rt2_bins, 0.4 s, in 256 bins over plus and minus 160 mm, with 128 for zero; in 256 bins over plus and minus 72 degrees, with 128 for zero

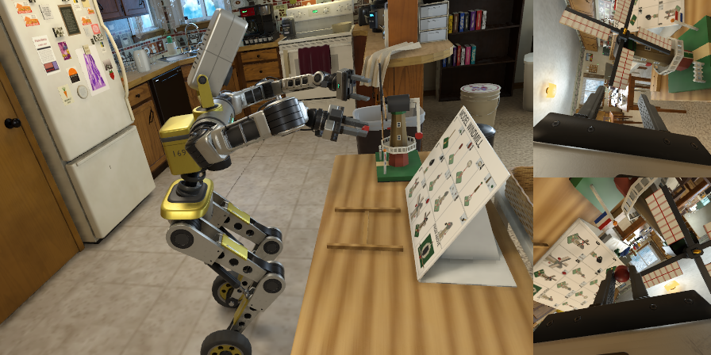R 533 -132 201, 93 -21 -31, 33 84 42, 25. L 607 137 252, 67 -73 -14, -7 13 -99, 59. Base. Camera 291 -1251 624, -7 90 -43, 99 0 -16

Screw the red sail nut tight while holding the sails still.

0 148 194 155 120 105 130 214 138 117 129 130 118 120 119 128 128 128
